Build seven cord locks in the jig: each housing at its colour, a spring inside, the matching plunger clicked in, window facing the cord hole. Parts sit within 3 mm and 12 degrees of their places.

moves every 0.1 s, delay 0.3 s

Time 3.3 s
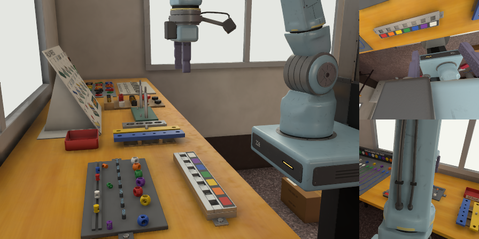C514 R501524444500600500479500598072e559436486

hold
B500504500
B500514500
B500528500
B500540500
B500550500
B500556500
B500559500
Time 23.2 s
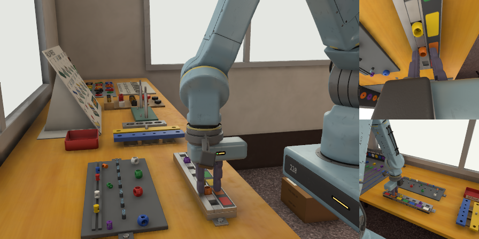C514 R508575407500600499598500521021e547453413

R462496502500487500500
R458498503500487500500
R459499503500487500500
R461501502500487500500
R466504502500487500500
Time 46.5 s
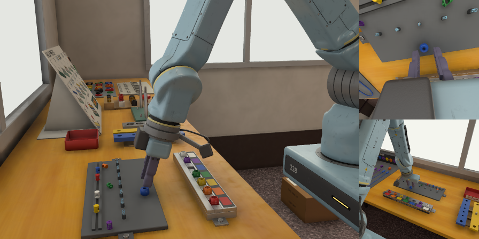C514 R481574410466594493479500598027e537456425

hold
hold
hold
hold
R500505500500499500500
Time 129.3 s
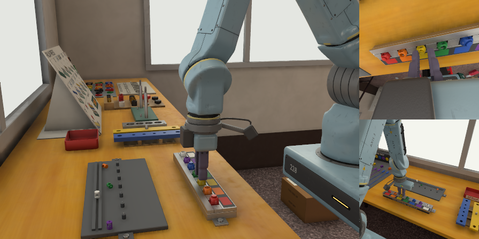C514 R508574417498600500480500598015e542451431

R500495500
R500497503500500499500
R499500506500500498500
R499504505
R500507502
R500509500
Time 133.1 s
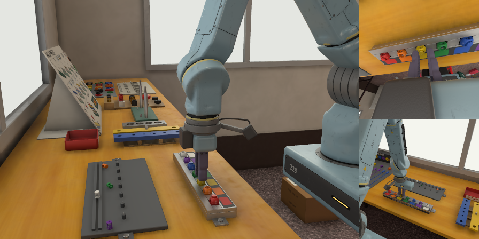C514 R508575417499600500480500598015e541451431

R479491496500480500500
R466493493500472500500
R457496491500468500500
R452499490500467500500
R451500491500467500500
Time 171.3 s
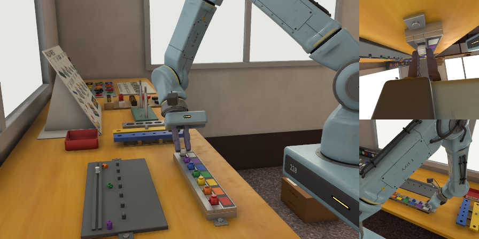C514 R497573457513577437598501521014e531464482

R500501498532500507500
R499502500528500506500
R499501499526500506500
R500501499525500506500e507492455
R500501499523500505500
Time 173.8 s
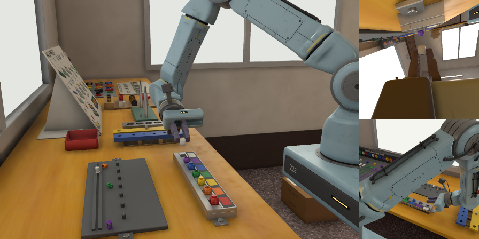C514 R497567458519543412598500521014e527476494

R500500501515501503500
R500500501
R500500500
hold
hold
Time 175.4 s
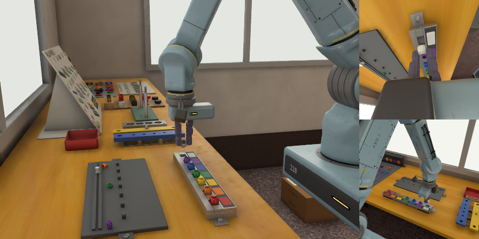C514 R497570457498600505598500521014e540450441

R500499502481501496500e496495545
R501498500478500495500e495498546
R500498500474500494500e493503544
R500498500471500493500e489508542
R499498500467500493500e484515541
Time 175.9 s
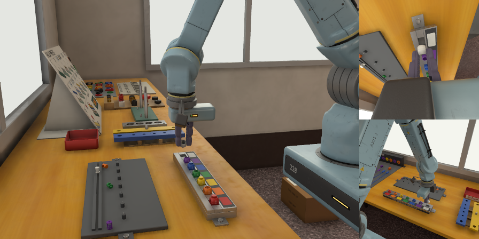C514 R497570457499600503598500520014e539450445

R499498500464500493500
R499498501462500492500
R499498502461500492500
R499497502461500492500
R500494502460500492500
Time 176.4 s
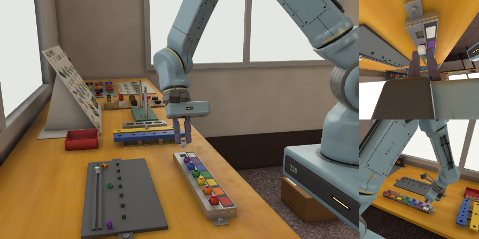C514 R497569457511584448598500521014e531459470

R500496502
R500502501506500501500
R501504497527500506500
R501503497533500507500
R500501499527500506500
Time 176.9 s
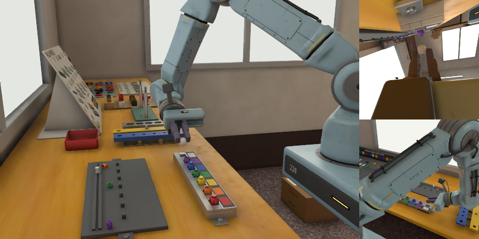C514 R497567458518542411598501521014e526475492

R499500500513500503500
hold
hold
hold
R501510501501500500500
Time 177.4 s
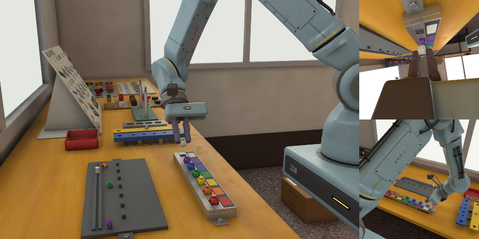C514 R497568457513577437598501521014e530461472

R501519502501500499500
R500518501
R499511501
R500506500
R500504500
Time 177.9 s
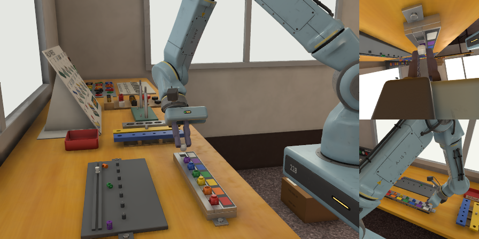C514 R497572458513577438598500521014e528463473

hold
hold
hold
R500500500500500500510
R500500500500500500506
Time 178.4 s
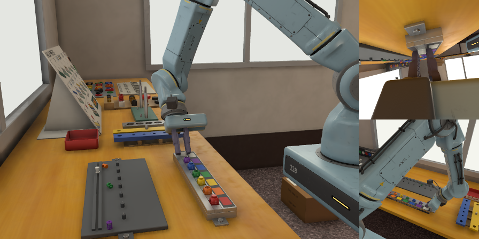C514 R497576458513577438598500521014e526466474

hold
hold
R500497500
R499491500
R499488500
R499491500
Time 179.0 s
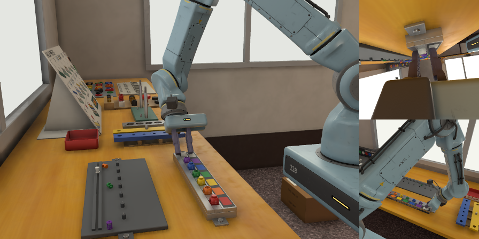C514 R497576458513577438598500521020e526465474

R500496500
hold
hold
hold
R491496495504491508496
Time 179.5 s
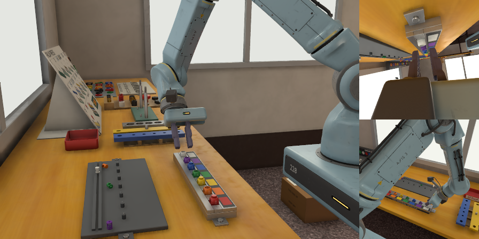C514 R497572458513577438598500521020e528463473

R480493491507481516500
R468494485509474520500
R459498481511469522500
R454499478512466522500
R453501478513465519500
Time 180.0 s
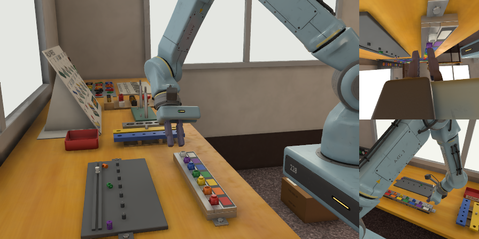C514 R489569454512585448588515544016e529461467

R454503479513465517500
R454504478514463515500
R459506481514463512500
R463508483515463510500
R473509488513467508500
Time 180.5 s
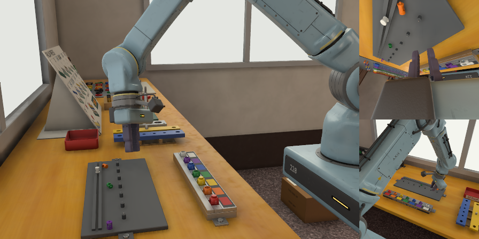C514 R466570444506596473540522589016e524465456

R483508492511473505500
R492506497507484503500
hold
R500500501
hold
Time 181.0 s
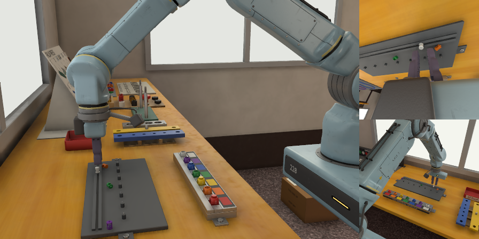C514 R451574437500600500479500598016e516474442

R500501500
R500504500500498500500
R501507500500496500500
R501507500500497500500
R500505501
hold
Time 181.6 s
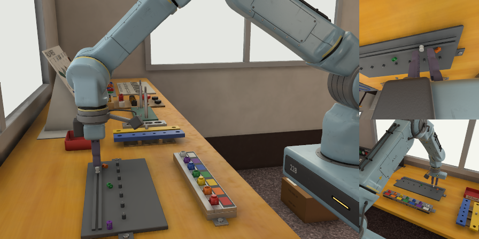C514 R451575437499600500477500597016e516475442

hold
R500500500500500500484
hold
hold
hold
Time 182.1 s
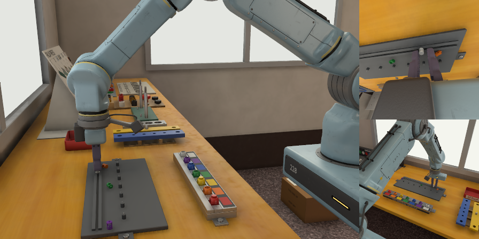C514 R451577437499600500475500597016e515476442

hold
hold
hold
hold
R500496500
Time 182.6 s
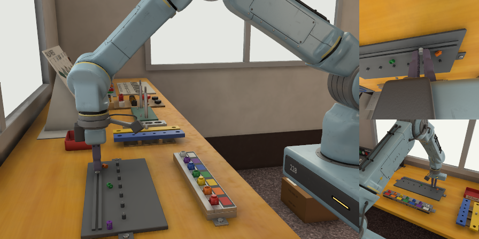C514 R451577437499600500475500597008e515476442

R501492501
R509489504501500498500
R519489509501501496500
R532490514501501495500
R542490519501501494500
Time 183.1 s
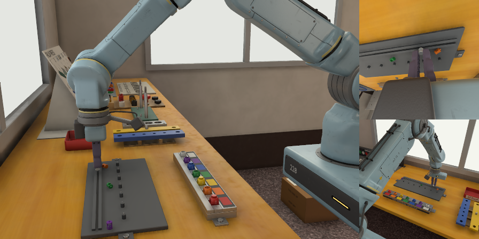C514 R452574438500600500475500597008e517474442

R547491521501501494500
R547494522501502494500
R547496522502502494500
R548497521502501494500
R544499520501501494500
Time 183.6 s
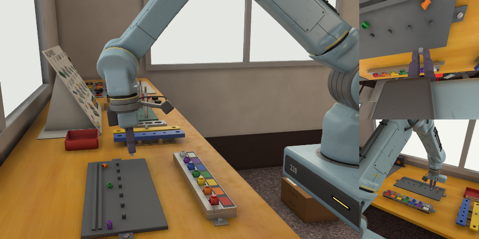C514 R472569446509600502477500597008e525464446

R539501519501501494500
R529504513502501494500
R519506508502501495500
R509507504
R503506502
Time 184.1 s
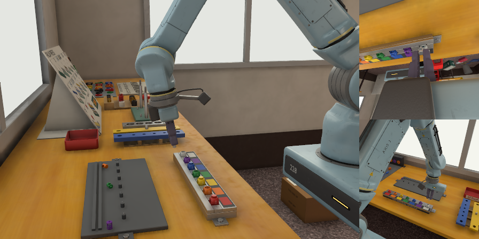C514 R495569457520598504480500598008e534455450

R500504500
hold
hold
hold
R500501500500500499500
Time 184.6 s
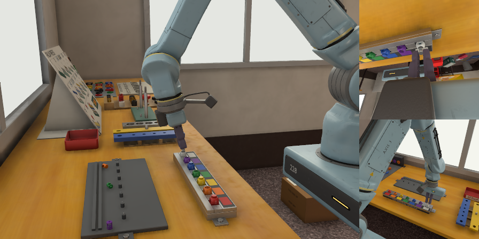C514 R499572458523597505480500598008e533455451

R500501500500499498500
R500502500
R500502500
R499502500499500505500
R500502500498500511500
R501502500497500515500
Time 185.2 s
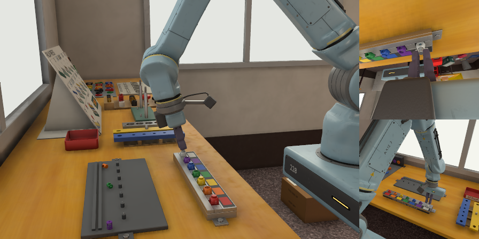C514 R499572458525597505480500598008e532456451

R501502500496500516500
R501502500497500511500
R501502500
R500502500500500501500
hold
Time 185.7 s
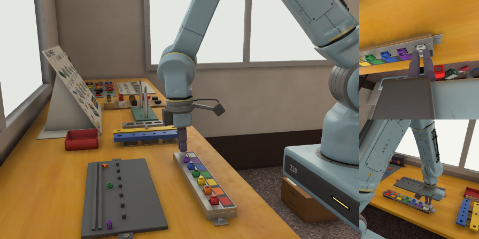C514 R499574458503600501480500598008e536452454

R500500500
hold
R500500500500500500510
R500500500500500500507
hold
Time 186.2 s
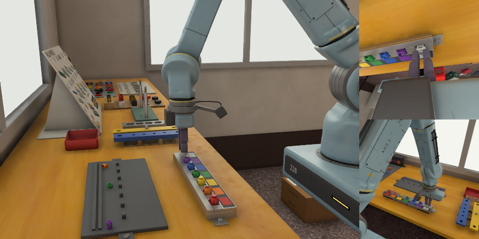C514 R499574458501600500480500598008e537452455

hold
hold
R500498500
R500496500
R499496503500500501500
R499499506
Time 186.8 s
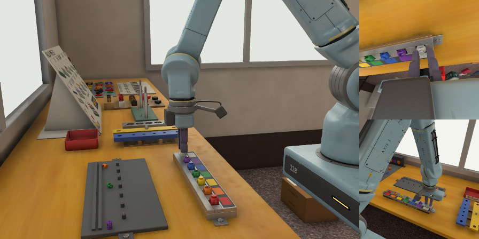C514 R499574458501600500480500598015e537452455

R499504504500500501500
R500508501
R500509500
R500510501
R500504501
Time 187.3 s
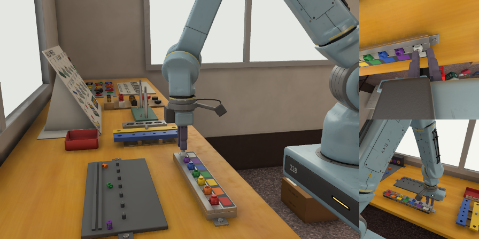C514 R498574460500600500479500598015e538452456

R501498500
R501497497
R502498494
R501502495
R500504498
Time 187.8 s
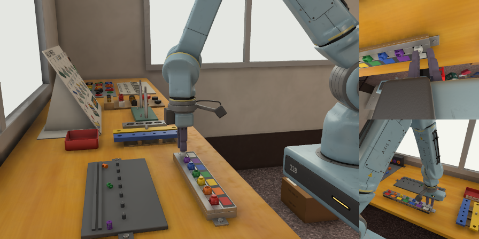C514 R499574460499600500479500598015e538452455

R500503500
R500501500
hold
R500500500500500500485
hold
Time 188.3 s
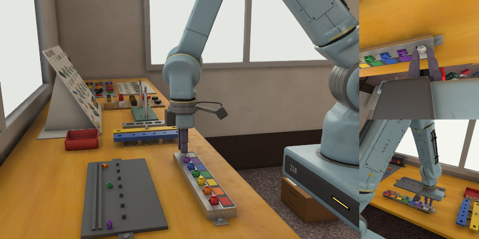C514 R499575458500600500479499598015e537452454

hold
hold
hold
hold
hold
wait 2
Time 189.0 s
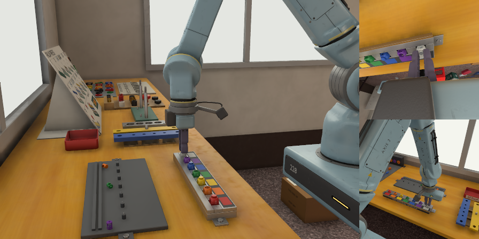C514 R499575458500600500479499598008e537452454

R500498500
R500497500
hold
hold
R500500500
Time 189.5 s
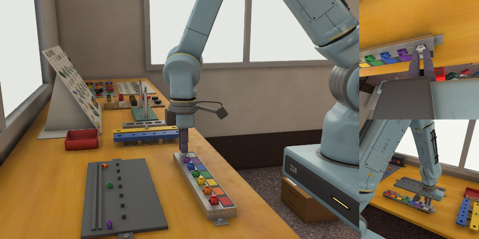C514 R499574458499600500480499598008e537452454

hold
hold
R500501500
R500503500
hold
R500501500500500500510
R500500500500500500507
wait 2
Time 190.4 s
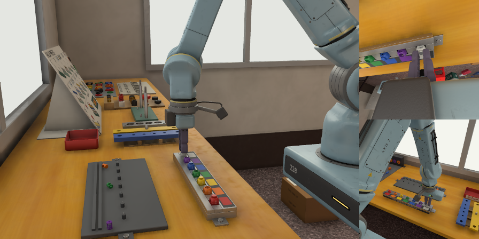C514 R499575458500600500479499598008e537452454

hold
R500497500
R499494499500500500505
R491492497
R481493494
R469495491
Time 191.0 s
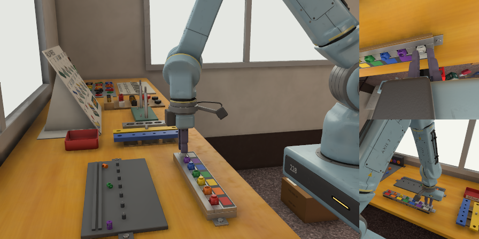C514 R499574458500600500479500598015e538452454

R459497488
R454500486
R455502487
R455503487
R456504487
